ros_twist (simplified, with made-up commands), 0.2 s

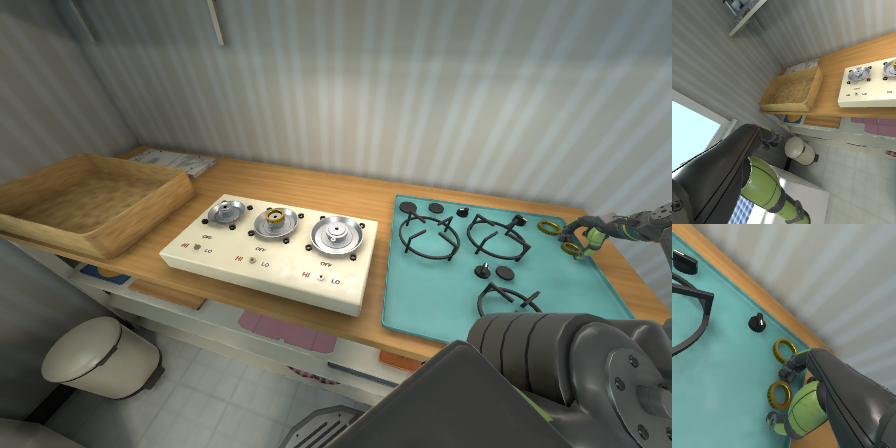R 98 -839 879, 1 0 -100, 73 -69 1, 51, tips 15 14 124, 23 80 125, 6 79 125, -10 40 66, -22 39 60. L 301 387 1290, 0 0 -100, -100 0 0, 96, tips 15 12 123, 21 -106 124, 4 -106 125, -13 -107 122, -28 -104 102. Base. Head -32 43. Camera 89 -45 1362, 62 -38 -68, -52 -85 0

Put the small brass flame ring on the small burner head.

right_twist: {linear: {x: 0.000, y: 0.001, z: -0.002}, angular: {x: 0.00, y: 0.00, z: 0.00}}
right_gripper: {position: 0.050}
right_thumb: {thumb_x: 0.000, thumb_y: 0.013, thumb_z: 0.000}
right_index: {index_x: 0.000, index_y: -0.013, index_z: 0.000}
right_middle: {middle_x: -0.001, middle_y: -0.011, middle_z: 0.003}
right_ring: {ring_x: 0.000, ring_y: 0.000, ring_z: 0.000}
right_little: {little_x: 0.000, little_y: 0.000, little_z: 0.000}
left_twist: {linear: {x: 0.000, y: 0.000, z: 0.000}, angular: {x: 0.00, y: 0.00, z: 0.00}}
left_gripper: {position: 0.096}
left_thumb: {thumb_x: 0.000, thumb_y: 0.000, thumb_z: 0.000}
left_index: {index_x: 0.000, index_y: 0.000, index_z: 0.000}
left_middle: {middle_x: 0.000, middle_y: 0.000, middle_z: 0.000}
left_ring: {ring_x: 0.000, ring_y: 0.000, ring_z: 0.000}
left_little: {little_x: 0.000, little_y: 0.000, little_z: 0.000}
cmd_vel: {linear: {x: 0.000, y: 0.000}, angular: {z: 0.00}}
head: {pan: 0.00, tilt: 0.00}
